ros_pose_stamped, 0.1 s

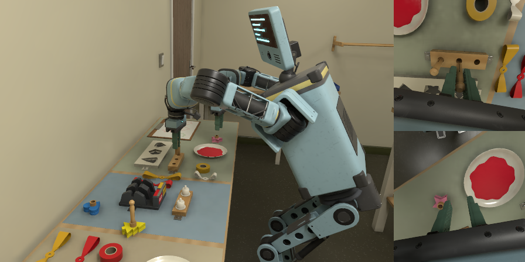R 420 11 104, 0 -1 -100, -1 100 -1, 30. L 502 278 88, 0 1 -100, -13 99 1, 14. Base. Camera -82 1304 575, 41 -85 -34, -90 -44 2
right_pose: {position: {x: 0.4199, y: 0.0114, z: 0.1040}, orientation: {x: 0.003, y: -1.000, z: 0.003, w: 0.000}}
right_gripper: {position: 0.0300}
left_pose: {position: {x: 0.5024, y: 0.2783, z: 0.0878}, orientation: {x: -0.067, y: 0.998, z: 0.005, w: 0.000}}
left_gripper: {position: 0.0136}
base: {forward: 0.0000, left: 0.0000, turn_left: 0.000}

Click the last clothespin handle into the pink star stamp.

right_pose: {position: {x: 0.4617, y: 0.0130, z: 0.1140}, orientation: {x: 0.012, y: -1.000, z: 0.003, w: 0.000}}
left_pose: {position: {x: 0.5016, y: 0.2904, z: 0.1378}, orientation: {x: -0.067, y: 0.998, z: 0.005, w: 0.000}}
left_gripper: {position: 0.0000}
base: {forward: 0.0000, left: -0.0001, turn_left: 0.000}
